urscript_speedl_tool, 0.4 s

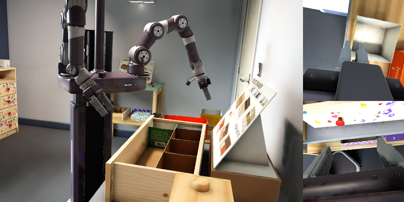R -178 307 1186, 64 76 -8, -13 0 -99, 94. L 375 322 1692, 42 90 -8, -21 1 -98, 14. Base. Camera 498, 1 21 98, 100 -6 0

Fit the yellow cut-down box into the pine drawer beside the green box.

speedl(in_tool([0.001, 0.003, 0.002, 0.00, 0.00, 0.00]), a=5) # right
rq_move(0) # right
speedl(in_tool([0.001, 0.003, 0.002, 0.00, 0.00, 0.00]), a=5) # left
rq_move(217) # left
set_base([0.148, -0.204, 0.000])
